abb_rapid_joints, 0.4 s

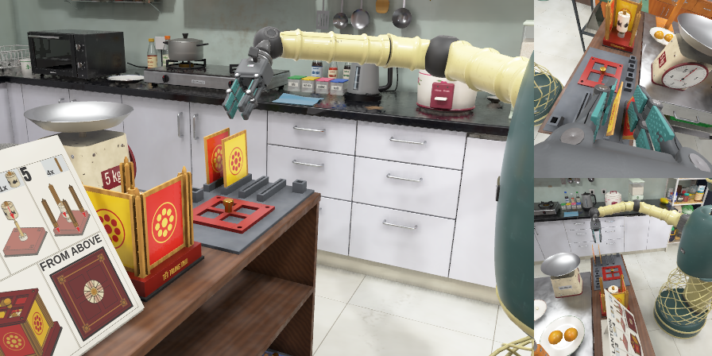R joints 98 57 87 88 139 67 -63, 818 -242 210, 2 78 -62, 100 -6 -4, 30. Torso joints 537. Base. Camera 209 948 468, 38 -87 -31, -91 -41 1
MoveAbsJ [97.7,56.7,86.8,87.8,139.5,67.5,-62.5], vmax, fine, tool0;
g_MoveTo 30.1;
Set_torso [536.8];
Set_base [0.0,0.0,0.0];

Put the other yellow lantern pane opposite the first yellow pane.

MoveAbsJ [96.9,56.4,86.7,86.9,139.4,68.6,-64.3], vmax, fine, tool0;
Set_base [0.1,0.0,0.0];
